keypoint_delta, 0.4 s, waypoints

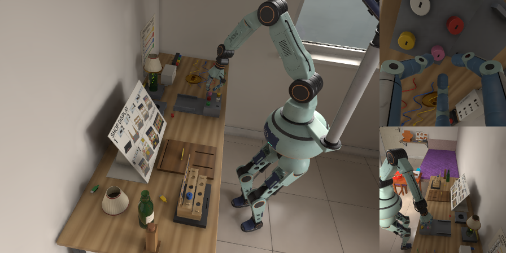R 204 857 1348, -19 98 3, -97 -19 14, 31, tips 0 -23 147, 20 12 147, -20 12 147. Base. Camera 971, 6 66 75, 100 -9 0

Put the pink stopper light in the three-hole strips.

R502532500495499500503500498i500500500m500500500 B500500500
